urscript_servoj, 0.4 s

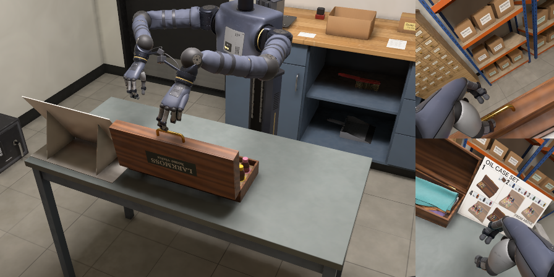R joints 87 45 -87 107 -118 60 -125, 575 -109 977, -1 14 -99, 96 28 3, 30, tips 15 24 125, 24 70 125, 6 69 125, -10 41 66, -21 39 60. L joints 96 36 -73 52 63 -76 41, 747 352 1115, 6 -13 -99, -91 -41 0, 40, tips 15 -20 124, 24 -74 125, 6 -74 125, -10 -40 66, -22 -39 59. Torso joints 671. Base. Camera 1451 1393 1885, -53 -64 -56, -76 65 -1
servoj([1.5185, 0.7832, -1.5232, 1.8706, -2.0529, 1.0515, -2.1762]) # right
rq_move(175) # right
set_thumb([0.015, 0.024, 0.125]) # right
set_index([0.024, 0.070, 0.125]) # right
set_middle([0.006, 0.069, 0.125]) # right
set_ring([-0.010, 0.041, 0.066]) # right
set_little([-0.021, 0.039, 0.060]) # right
servoj([1.6803, 0.6331, -1.2804, 0.9098, 1.1077, -1.3187, 0.7173]) # left
rq_move(150) # left
set_thumb([0.015, -0.020, 0.124]) # left
set_index([0.024, -0.074, 0.125]) # left
set_middle([0.006, -0.074, 0.125]) # left
set_ring([-0.010, -0.040, 0.066]) # left
set_little([-0.022, -0.039, 0.059]) # left
set_torso([0.671])
set_base([0.000, 0.000, 0.0000])

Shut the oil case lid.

rq_move(176) # right
set_middle([0.007, 0.069, 0.126]) # right
set_ring([-0.010, 0.040, 0.066]) # right
servoj([1.6468, 0.6520, -1.2794, 0.9463, 1.0973, -1.2992, 0.7403]) # left
rq_move(149) # left
set_thumb([0.015, -0.019, 0.124]) # left
set_middle([0.006, -0.075, 0.125]) # left
set_ring([-0.010, -0.040, 0.065]) # left
set_little([-0.021, -0.039, 0.059]) # left
set_base([0.000, 0.000, -0.0002])
